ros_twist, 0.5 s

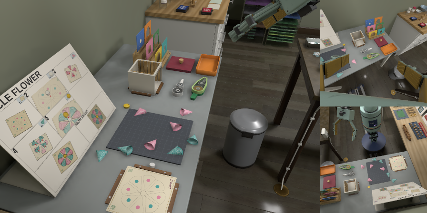R 605 -335 321, 54 -35 -77, -56 -83 -2, 176. Camera 656 559 666, 22 -75 -62, -96 -28 1

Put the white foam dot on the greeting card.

twist: {linear: {x: 0.008, y: 0.018, z: -0.002}, angular: {x: -0.12, y: 0.05, z: 0.17}}
gripper: {position: 0.135}
